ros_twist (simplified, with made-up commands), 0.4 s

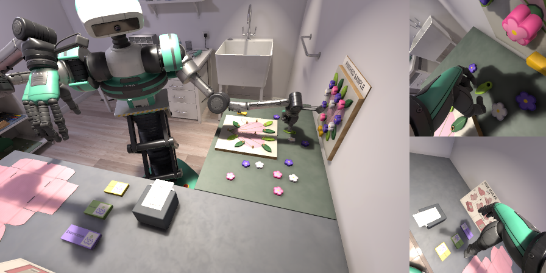R 487 -96 390, 0 0 -100, 100 0 0, 96, tips 15 -12 123, 21 106 124, 4 106 125, -13 107 122, -28 104 102. L 281 736 30, 8 -8 -99, 82 -57 11, 19, tips 16 -23 107, 17 -70 108, 7 -44 74, -10 -40 66, -21 -39 60. Base. Camera 961 198 667, -75 10 -65, 19 98 -7

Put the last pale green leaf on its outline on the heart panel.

right_twist: {linear: {x: 0.000, y: 0.000, z: 0.000}, angular: {x: 0.00, y: 0.00, z: 0.00}}
right_gripper: {position: 0.096}
right_thumb: {thumb_x: 0.000, thumb_y: 0.000, thumb_z: 0.000}
right_index: {index_x: 0.000, index_y: 0.000, index_z: 0.000}
right_middle: {middle_x: 0.000, middle_y: 0.000, middle_z: 0.000}
right_ring: {ring_x: 0.000, ring_y: 0.000, ring_z: 0.000}
right_little: {little_x: 0.000, little_y: 0.000, little_z: 0.000}
left_twist: {linear: {x: -0.007, y: 0.023, z: -0.032}, angular: {x: 0.02, y: 0.01, z: -0.03}}
left_gripper: {position: 0.019}
left_thumb: {thumb_x: 0.000, thumb_y: 0.000, thumb_z: 0.000}
left_index: {index_x: 0.000, index_y: 0.000, index_z: 0.000}
left_middle: {middle_x: 0.000, middle_y: 0.000, middle_z: 0.000}
left_ring: {ring_x: 0.000, ring_y: 0.000, ring_z: 0.000}
left_little: {little_x: 0.000, little_y: 0.000, little_z: 0.000}
cmd_vel: {linear: {x: 0.000, y: 0.000}, angular: {z: 0.000}}
